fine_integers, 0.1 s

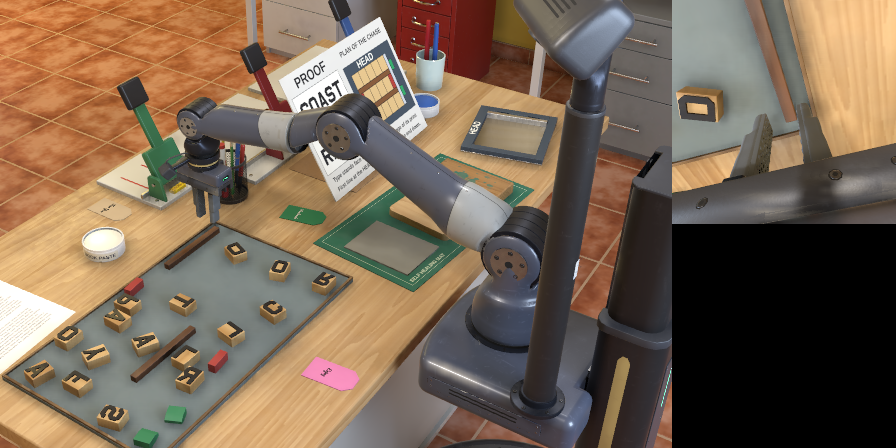R 725 58 71, 1 0 -100, 100 0 1, 26. Base. Camera -410 1280 1189, 46 -68 -57, -83 -56 0
72546,5776,7107,22202,22157,55,2596,0,0,0

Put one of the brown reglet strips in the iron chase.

72549,6124,6722,22203,22156,51,2196,1,4,1
